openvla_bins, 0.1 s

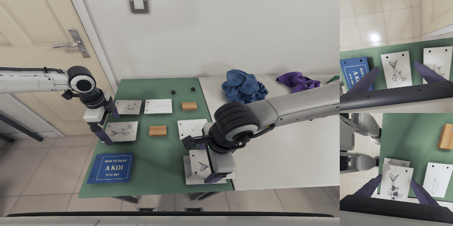R 126 179 436, 0 63 77, -3 -77 63, 104. L -254 70 545, -1 64 77, -6 -77 64, 128. Base. Head 0 50. Camera 508, 0 -64 -77

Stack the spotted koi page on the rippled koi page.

128 128 128 128 128 128 185 128 128 128 128 128 128 255 128 128 128 128 128
